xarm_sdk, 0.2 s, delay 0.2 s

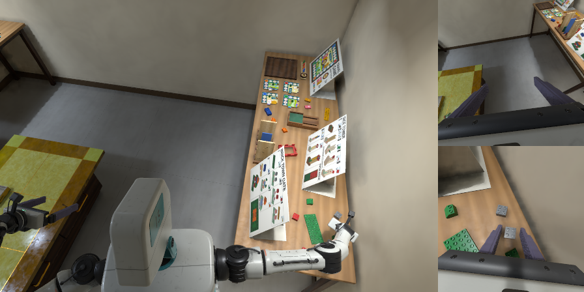R 299 -830 35, 38 -36 -85, -69 -73 0, 50. L 296 419 451, 65 -20 -73, -27 -96 1, 128. Base. Camera -172 -166 1391, 61 -3 -80, -5 -100 0
right.set_servo_cartesian([298.9, -830.0, 34.8, 179.9, -32.0, -43.4])
right.set_gripper_position(332)
left.set_servo_cartesian([295.5, 419.4, 450.7, 178.9, -43.0, -15.0])
left.set_gripper_position(850)
base.move(0.0, 0.0, 0.0)

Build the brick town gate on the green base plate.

right.set_servo_cartesian([298.5, -829.6, 22.6, 179.9, -32.0, -43.4])
left.set_servo_cartesian([295.7, 419.3, 450.7, 178.9, -43.0, -15.0])
